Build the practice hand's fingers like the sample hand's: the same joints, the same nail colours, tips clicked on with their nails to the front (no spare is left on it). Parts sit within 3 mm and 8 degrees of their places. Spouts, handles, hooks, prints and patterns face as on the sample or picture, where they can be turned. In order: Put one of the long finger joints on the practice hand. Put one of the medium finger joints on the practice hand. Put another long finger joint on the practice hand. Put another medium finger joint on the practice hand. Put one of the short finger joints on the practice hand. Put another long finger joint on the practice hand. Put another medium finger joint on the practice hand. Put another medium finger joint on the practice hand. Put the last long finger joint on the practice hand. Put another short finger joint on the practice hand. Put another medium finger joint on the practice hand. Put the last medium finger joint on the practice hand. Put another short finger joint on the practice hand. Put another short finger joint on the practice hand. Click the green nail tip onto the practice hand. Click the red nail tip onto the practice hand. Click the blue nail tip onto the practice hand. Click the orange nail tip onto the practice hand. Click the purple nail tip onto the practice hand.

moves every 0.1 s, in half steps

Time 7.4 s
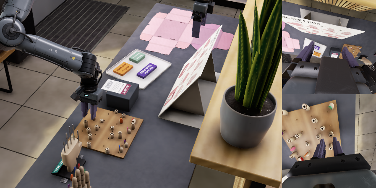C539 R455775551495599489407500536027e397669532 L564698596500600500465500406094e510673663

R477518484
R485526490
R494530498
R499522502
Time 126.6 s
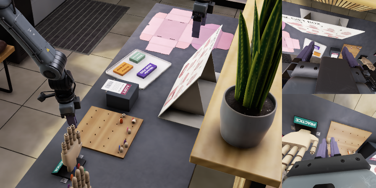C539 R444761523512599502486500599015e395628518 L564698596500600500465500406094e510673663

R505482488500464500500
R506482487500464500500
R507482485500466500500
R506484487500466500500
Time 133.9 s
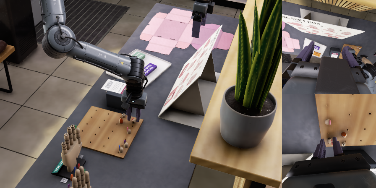C539 R501782554500600500402500521027e437678537 L564698596500600500465500406094e510673663

R500530500
R500516500
R500506500
hold
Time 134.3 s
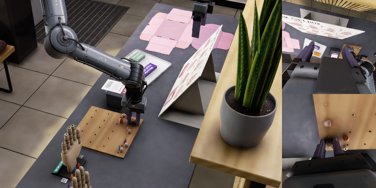C539 R501787554500600500402500521027e438680539 L564698596500600500465500406094e510673663

R500500500500500500473
hold
hold
hold
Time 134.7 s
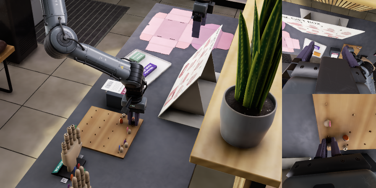C539 R501787554500600500402500521016e438680539 L564698596500600500465500406094e510673663

hold
hold
R500496500
R500486500
R498476496500498500500
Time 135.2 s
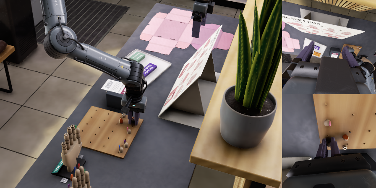C539 R501785554500600500402500521015e437679538 L564698596500600500465500406094e510673663

R490466487500490500500
R484462476500480500500
R472462461500472500500
R464468449500468500500
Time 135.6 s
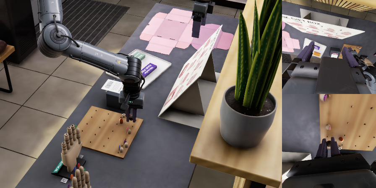C539 R497777549500600500400500507015e433674533 L564698596500600500465500406094e510673663

R459484440500466500500
R459504440500466500500
R467526449500468500500
R475542461500470500500
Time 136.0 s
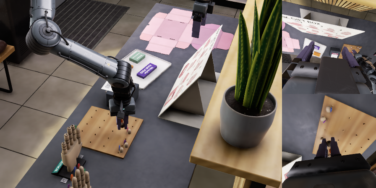C539 R489778536500600500402500481015e427668528 L563698596500600500465500406094e510673663

R484544479500478500500
R494536492500486500500
R498524499
R501512498498498499515
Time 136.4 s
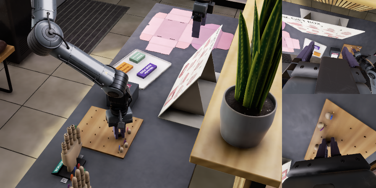C539 R486785533500600500405500469015e428670529 L564698596500600500465500406094e510673663

R500506500
R500502500500500500500
hold
hold
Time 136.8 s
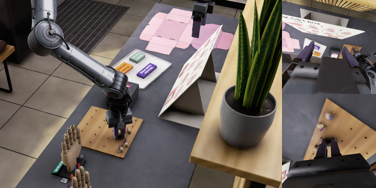C539 R486786533500600500405500469017e428671529 L564698596500600500465500406094e510673663

hold
R500496500
R500482500
R500468500
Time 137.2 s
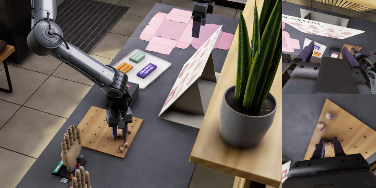C539 R486785533500600500405500469030e427670529 L564698596500600500465500406094e510673663

R498456499
R498454499
R500466500
R502484501
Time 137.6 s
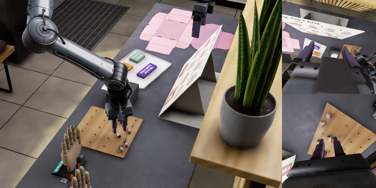C539 R486776533500600500405500469030e425665526 L564698596500600500465500406094e510673663

R500494500
hold
R500500500
hold
